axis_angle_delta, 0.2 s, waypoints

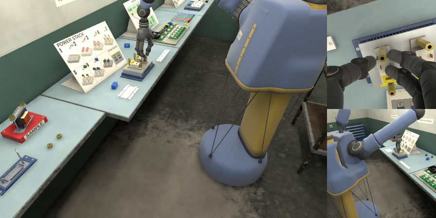R 707 -175 929, -1 0 -100, 69 72 -1, 16, tips 0 -20 176, 15 19 178, -15 17 178. Base. Camera 751 1185 1579, -10 -77 -63, -99 11 3

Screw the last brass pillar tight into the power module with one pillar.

position: 0.3 0.2 0.0; rotation: 0.03 -0.02 1.00 23.6; gripper: 1.6; thumb: 0.0 0.0 0.0; index: 0.0 0.0 0.0; middle: 0.0 0.1 0.0
